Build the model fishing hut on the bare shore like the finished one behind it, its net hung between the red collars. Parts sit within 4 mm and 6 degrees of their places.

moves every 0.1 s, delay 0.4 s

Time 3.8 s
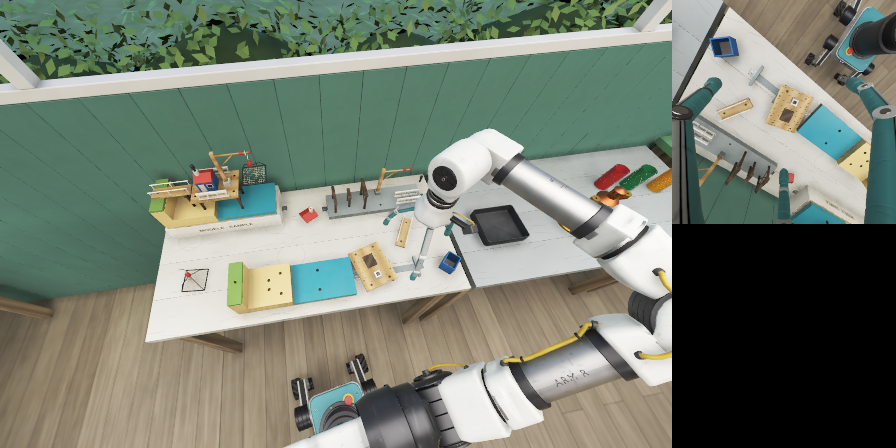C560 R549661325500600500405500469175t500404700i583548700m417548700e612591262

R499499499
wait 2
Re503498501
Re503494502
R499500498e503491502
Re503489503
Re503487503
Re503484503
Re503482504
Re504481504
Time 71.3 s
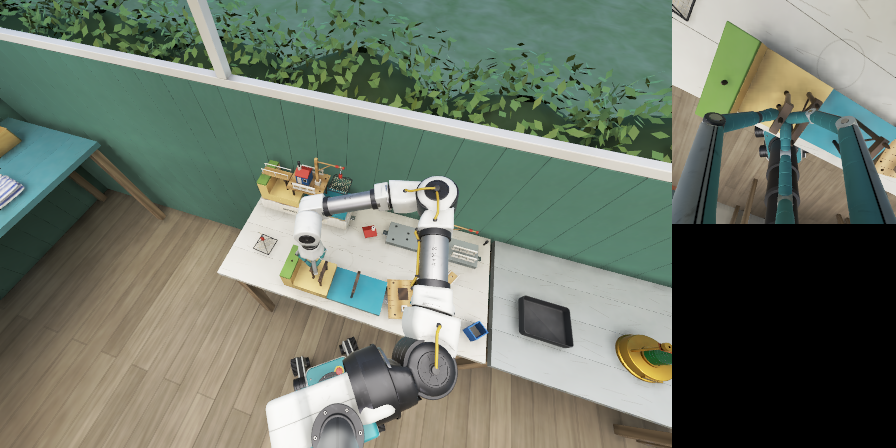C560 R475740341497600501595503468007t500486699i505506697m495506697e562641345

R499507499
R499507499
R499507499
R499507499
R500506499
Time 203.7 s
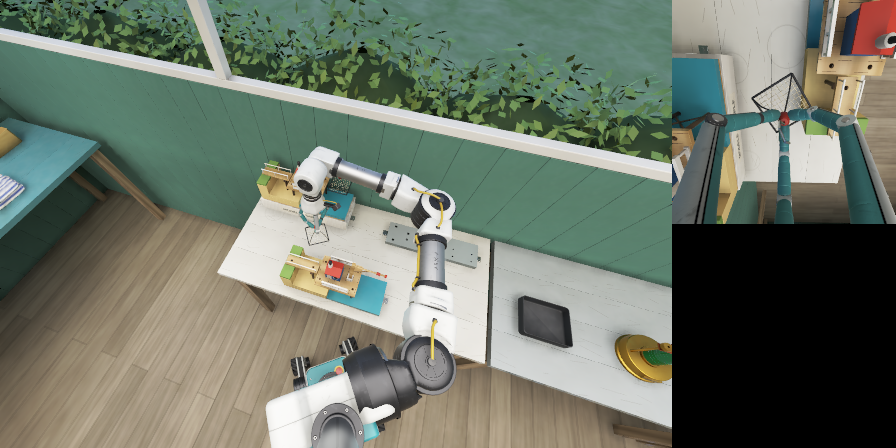C560 R483720372499600501431500428010t500488699i510506699m491506699e568655344

R571494484500478499500
R570493482500478500500
R570493479500478500500
R569493476500477500500
R567493471500477499500
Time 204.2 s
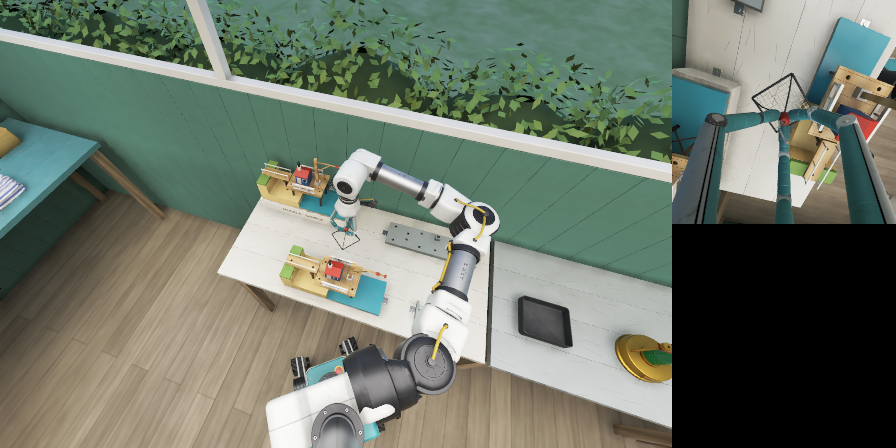C560 R511717367499600500456500410010t500488699i510506699m491505699e593655332

R564493466500477499500
R558493459500478499500
R552494452500479499500
R539494442499481500500
R525495435499484500500i488491495m513493495
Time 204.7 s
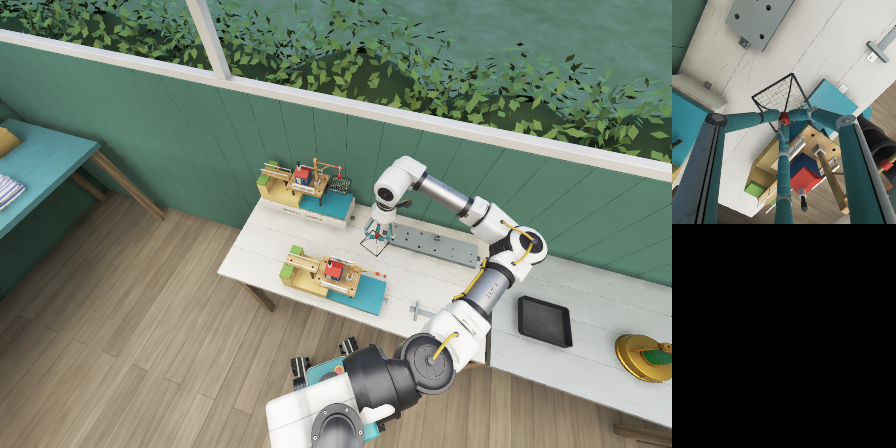C560 R538715358499600500485500401010t500488699i510506699m491505699e614655313

R512497429499487500500
R503501428499489499500
R496509434499491499500
R490516446499493500500
R478515468499495500500
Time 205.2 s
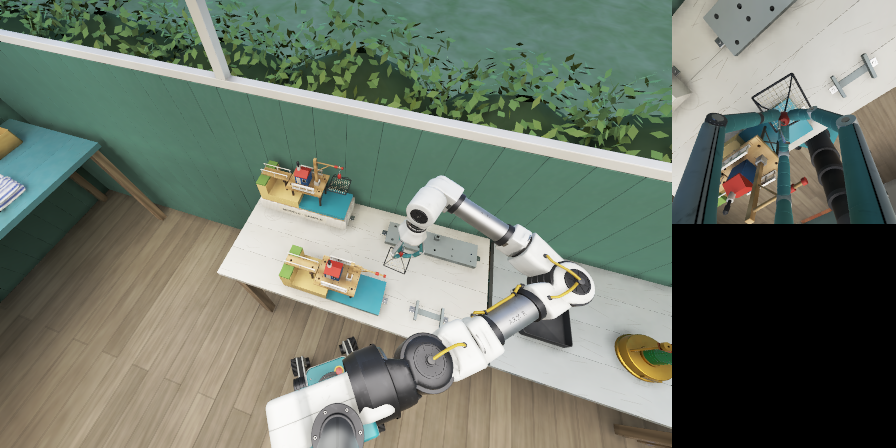C559 R553714336499600501510501401010t500488699i510506699m491505699e628654289

R468509489
R464503503
R468500508
R479499505
R489498501
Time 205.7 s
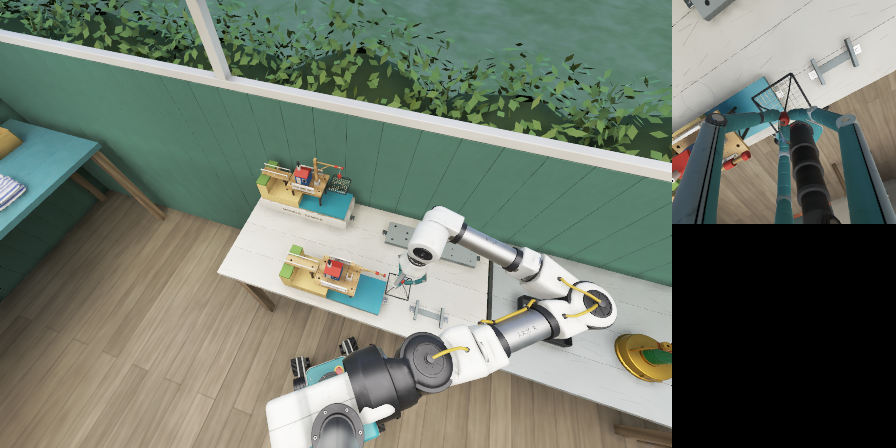C559 R548718318500600500520500402010t500488699i510506699m491505699e629654285

hold
hold
hold
Ri487492494m512491494
hold
